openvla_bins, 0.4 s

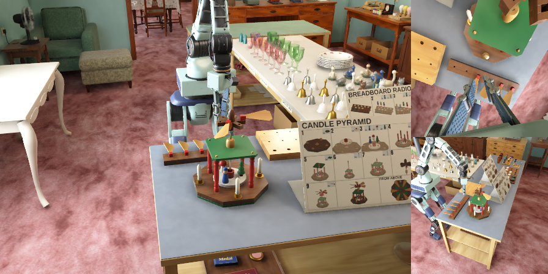R 60 -81 1468, 1 88 48, -69 36 -63, 24. Base. Camera 794, -2 -89 -45

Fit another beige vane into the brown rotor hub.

120 168 181 120 214 168 45 128 128 128
